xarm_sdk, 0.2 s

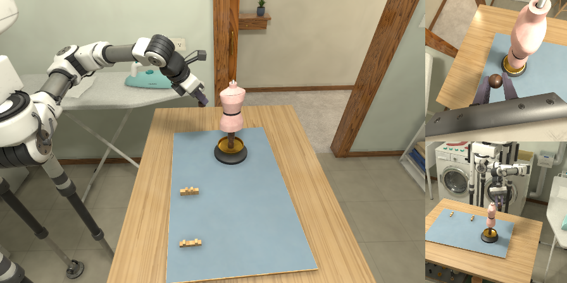R 634 315 243, 42 34 -84, 61 -80 -1, 26. Base. Camera 728 -407 680, -6 75 -65, 100 7 -2
arm.set_servo_cartesian([633.9, 314.7, 243.4, -179.2, -32.7, 36.8])
arm.set_gripper_position(198)
base.move(0.0, 0.0, 0.0)

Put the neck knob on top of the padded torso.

arm.set_servo_cartesian([658.2, 293.2, 300.3, -179.2, -33.1, 33.6])
arm.set_gripper_position(0)
base.move(-0.2, 0.0, 0.0)
